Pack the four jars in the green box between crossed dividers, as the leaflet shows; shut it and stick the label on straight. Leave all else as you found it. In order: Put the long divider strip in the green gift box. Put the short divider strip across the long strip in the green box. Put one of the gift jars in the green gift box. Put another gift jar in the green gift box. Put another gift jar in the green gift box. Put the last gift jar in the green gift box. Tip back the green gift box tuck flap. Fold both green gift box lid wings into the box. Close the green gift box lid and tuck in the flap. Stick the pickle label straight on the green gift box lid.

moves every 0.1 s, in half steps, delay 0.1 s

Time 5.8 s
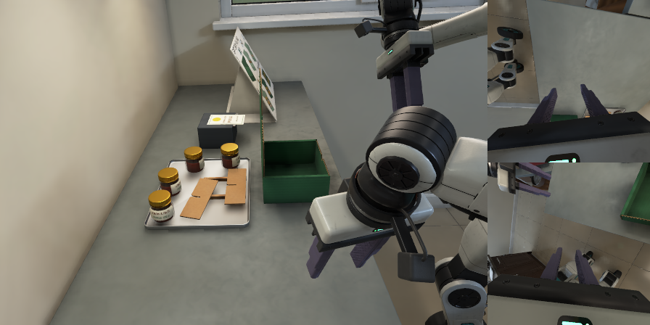C530 R577582405501580439488560579034e608565503 L527606343491593536403500476060e597555279

L496502502 B536499462
L494504505 B548498449
B554497443
R500500503 B553497444
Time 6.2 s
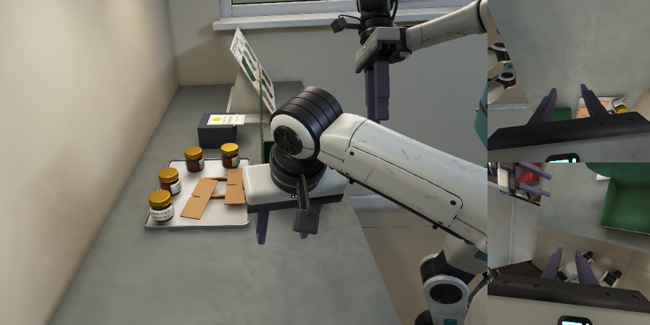C530 R562582420493580440498560580034e606565511 L506606365496593537401500488060e572555290

B547498450
B535498461
B520499478
R502498497
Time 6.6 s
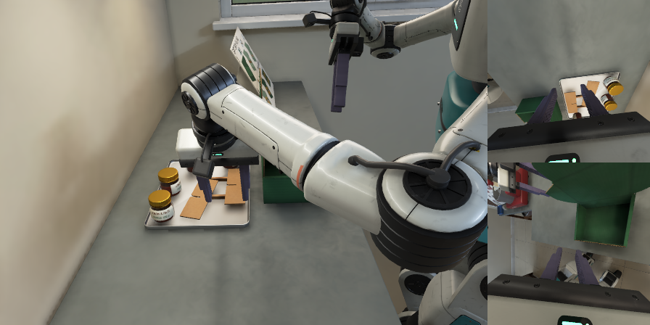C530 R548583439485579441509560579034e604565524 L484606392501593537400501502060e536555310

L504496495
hold
L500500500
hold
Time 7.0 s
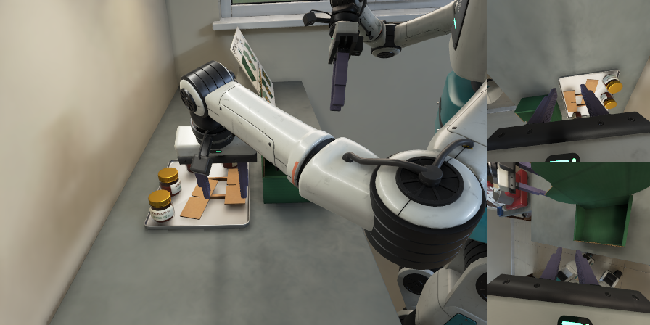C530 R548582438485580441509560579034e604565525 L485606391501593537400500502060e534555312

hold
hold
L500502510497500500500
L498506523494500501500
L495512544490500500500
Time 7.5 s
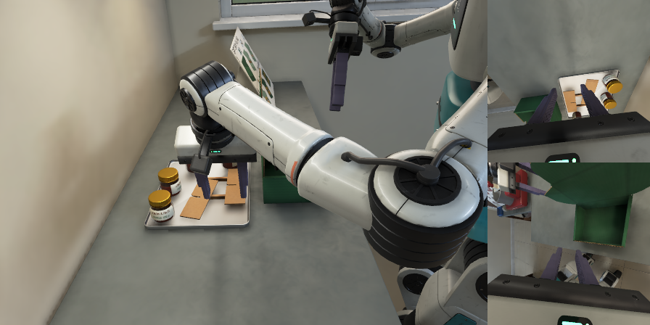C530 R548582438485580441509560579034e604565525 L485606392501593537400500502060e534555312

L493518560486500499500
L493520577483500500500
L494522585484500501500
L496520579487500501500
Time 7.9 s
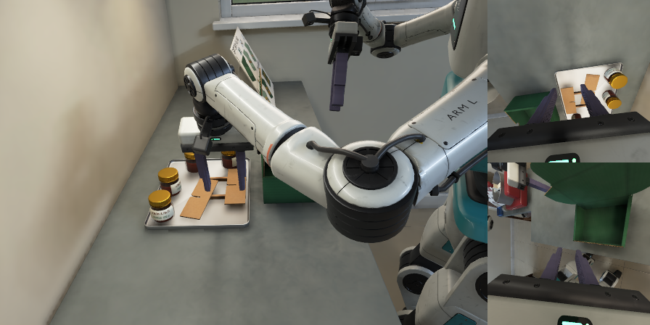C530 R548582439485580441509560579034e604565525 L484609405501596528400501502060e526559327

L498516563492500501500
L498510543496500502500
L501508526
hold
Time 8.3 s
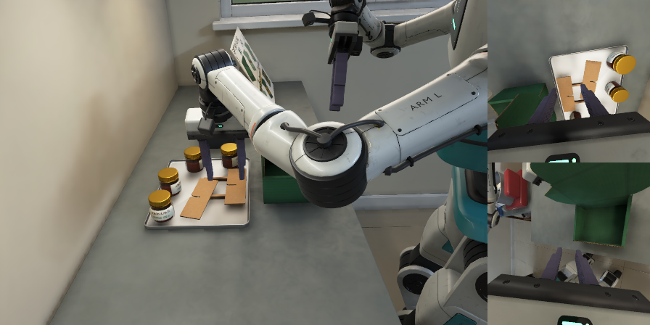C530 R548582439485580441509560579034e604565525 L483613419501598520400500502060e522560342

L500500503
hold
hold
L500510503
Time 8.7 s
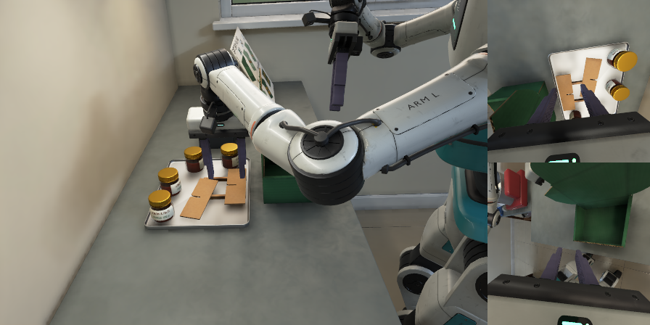C530 R548582439485580441509560579034e604565525 L484613420500598521400500502060e522561343

L504522505
L507540510
L511552513
L511556513
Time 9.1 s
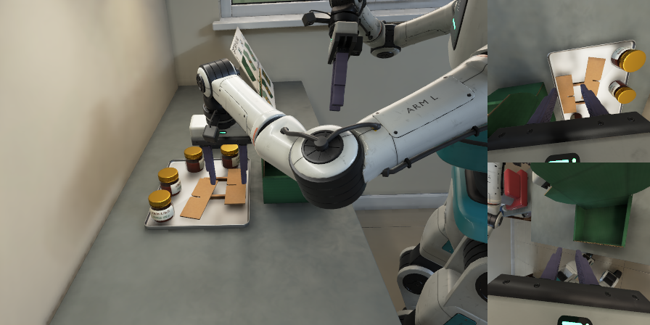C530 R548582439485580441509560579034e604565525 L485620422501598521400500502060e522563344

L509552512
L507542508
L504532505
L502520501
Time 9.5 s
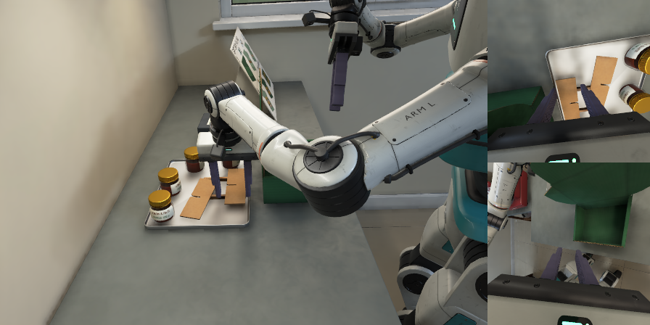C530 R548582439485580441509560579034e604565525 L486630424500598521400500502060e524567345

L500510500
hold
L498504499
L498504499500500500479
hold
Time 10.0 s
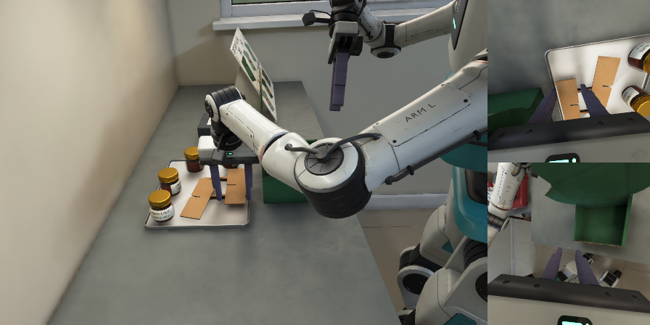C530 R548582439485580441509560579034e604565525 L487632424501598521400500502060e524568345

hold
hold
hold
hold
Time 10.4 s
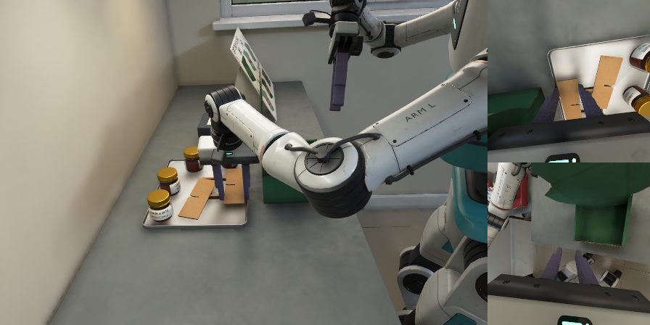C530 R548582439485580441509560579034e604565525 L487632424501598521400500503049e524568345

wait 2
L497498498
L496488495
L494464488
L492442477
